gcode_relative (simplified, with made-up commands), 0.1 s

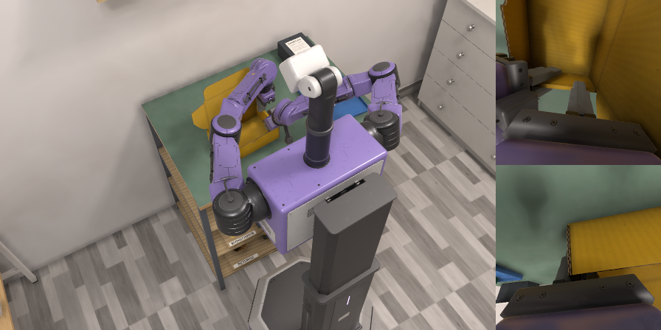R 509 -140 23, 54 2 -84, -4 100 0, 14. L 559 -135 80, 12 1 -99, 99 4 12, 0. Base. Camera -555 497 1475, 53 -26 -81, -51 -86 -6

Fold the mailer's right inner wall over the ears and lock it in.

T1 G91 G1 X-4.8 Y0.0 Z9.2 A0.0 B0.0 C0.0 S26.1
T2 G91 G1 X0.0 Y0.0 Z-1.0
